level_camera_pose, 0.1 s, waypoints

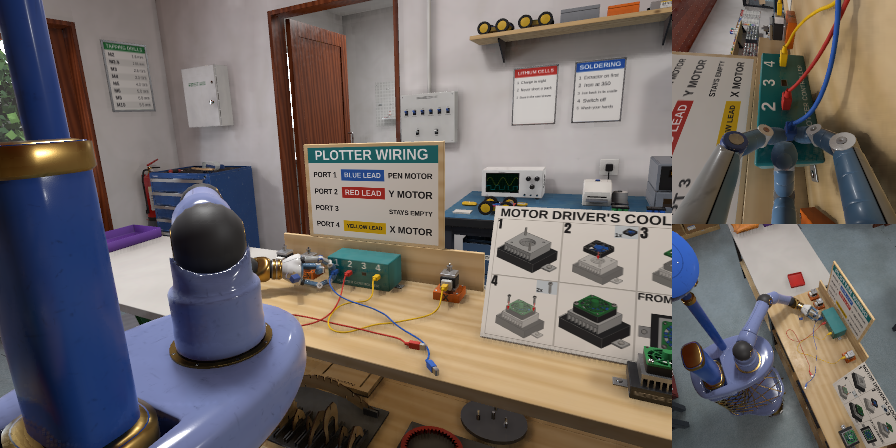R -36 433 1198, 99 11 13, -15 89 44, 13, tips 0 -5 141, 11 14 144, 18 -10 95. Base. Camera 485, -1 24 97, 100 6 0
R491608549599511513485589544013t500500500i500500500m500500500 B500500500

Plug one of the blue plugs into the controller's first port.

R491608550586513549468588534000t500511493i487483490
